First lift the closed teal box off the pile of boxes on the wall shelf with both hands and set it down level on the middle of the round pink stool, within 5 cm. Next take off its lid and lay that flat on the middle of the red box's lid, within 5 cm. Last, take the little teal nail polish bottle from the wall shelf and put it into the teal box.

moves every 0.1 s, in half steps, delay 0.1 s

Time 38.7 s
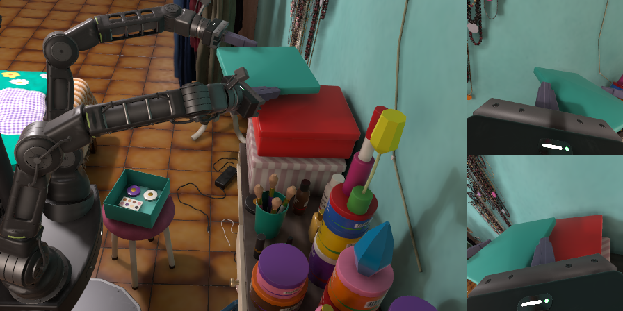C541 R543649486575525561560514421000e413654424 L533649547595513472473494404000e392654532

R550500440502506498500e542514497 L576498407498514498500
R550502442502504498500 L574500407500512498500
R545502451500502500500 L564500415500512500500
R537502459500502500500 L555500424498512500500
R526502474502502500500 L540500437
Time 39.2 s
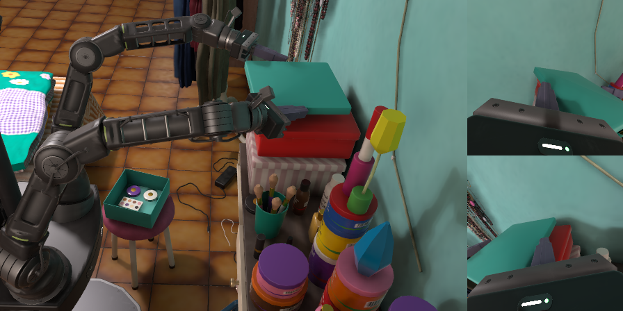C541 R558650467580525555553513416000e423658422 L553649528592514464465494407000e410657533

R515500487 L527498450500508498500
R504498502 L512496465
hold
L499496478498504500500
hold
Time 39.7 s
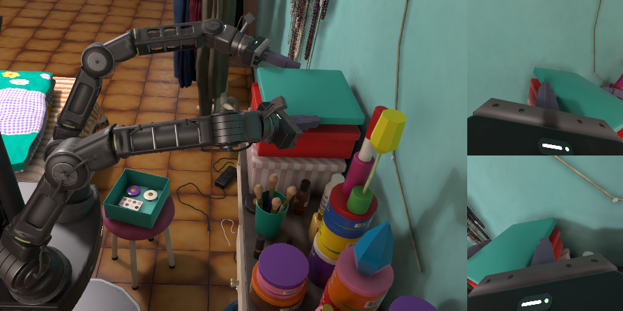C541 R564650460581525553551514415000e428660420 L560649521591513462462494408000e416659531

L499498478
R493500517 L497502478
R489508517500498500500 L495510480
R483518517 L495518480498508500500
R483524517502498500500 L495522480
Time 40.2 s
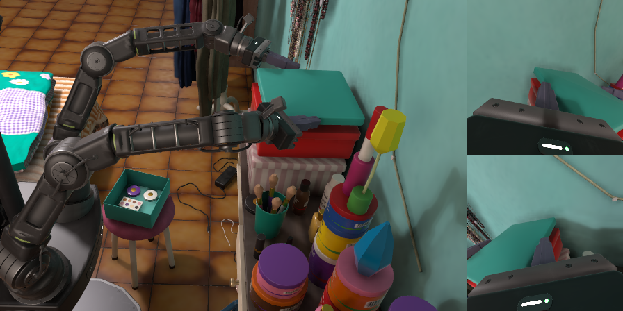C541 R563651460582525552550513415000e427659420 L560650521592513462463493407000e416659532

R487526517502498500500 L495524480500508500500
R489522517 L497520480
R491514515 L497516482
R492508507 L497508486
R494502496 L496500494
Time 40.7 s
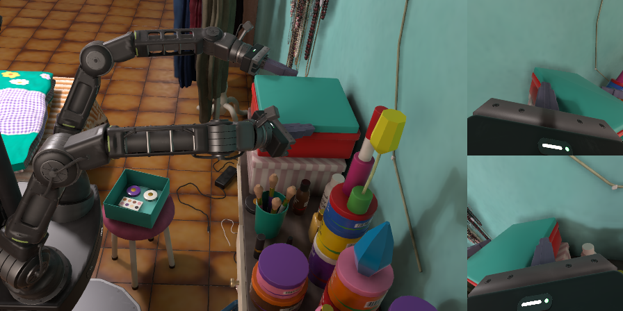C541 R562657460582524551549514414000e422657419 L559657522591513460461493408000e415659533

R489498483 L489494509
R486494469 L484492523
R484490465500500500500 L480488527
R484492473 L481490521
R489494485 L489494513
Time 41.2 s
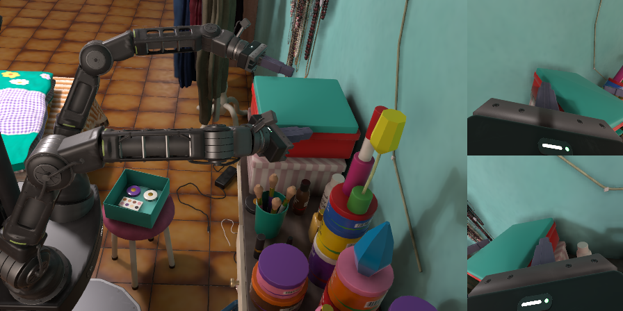C541 R559656455582525552551514415000e420655415 L557655526590513458459493409000e414659534

hold
L498498498
hold
hold
hold
R496496496 L496498496
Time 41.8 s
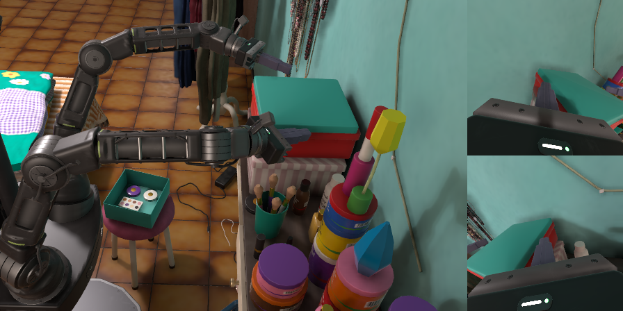C541 R558656454581525552551514415000e419655414 L556655528590513458459493409000e413659534

L494496496
hold
R496498498
hold
hold
R491498479498500500500 L488496505500498502500
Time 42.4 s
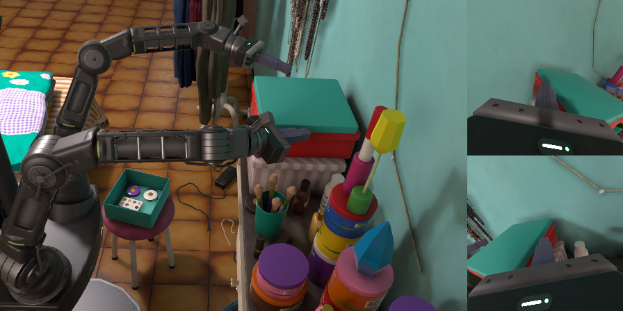C541 R558656454581525552551514415000e419654414 L555655528590513458459493409000e413659534

R485496457496498502500 L477492510502494504500
R478496437496496504500e495496478 L465488512502490506500
R475498424494496506510e494496476 L459488519502486506500
R472500416492496507507 L454490525503484508500
R472504410491498509515 L450494529503484510510
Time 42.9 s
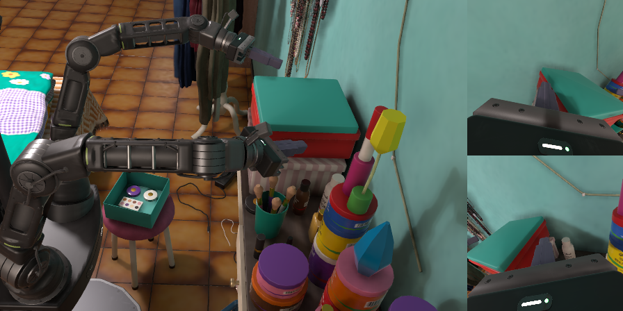C541 R553655439579530553552512416000e417653409 L548653532593518466467493406000e405656533

R472512406489500511500 L450498529505484510509
R472516408487502511523 L452502531505484510527
R472526410485508515500 L452508531503484510500
R472538418483512517531 L452512533501484510540
R475548432481518521500e493496515 L452514535501484510540
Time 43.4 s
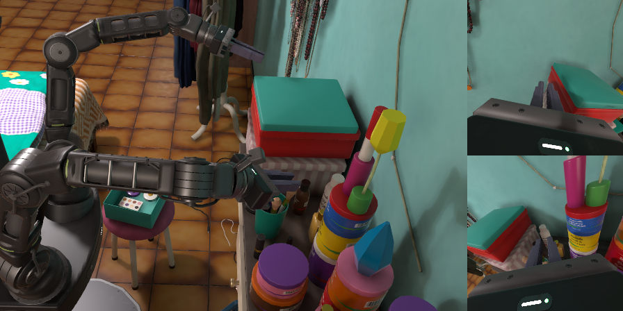C541 R546661414577545546548507413018e414652401 L534654541595527482483493402008e391653531

R478558447482524525500e498498534 L452516535503486510540
R484562471484528525500e502500552 L454518535503486508540
R487562489484530525500 L458522533501486508540
R488552505488528523500 L462520531501488508540
R493538515491524519500 L466518526500490506540
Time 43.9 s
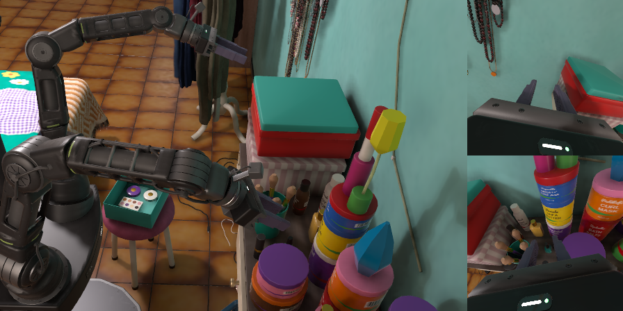C541 R542677404572567520525502403035e413652410 L523659550594534495497493400047e381653528

R495526512495516512500 L473514518500494506540
R497516508496510506500 L483510513500496504540
R496508504498506504500 L490504505500498502539
hold
hold
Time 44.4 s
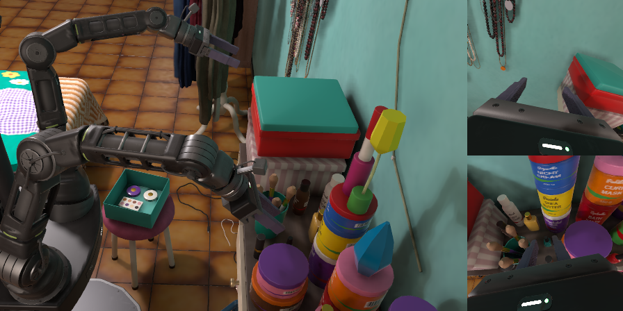C541 R541682407567574509513500401035e416654420 L518662555593537499502494400092e377653526

hold
hold
R504510500
R512522501500500500496
R520532503
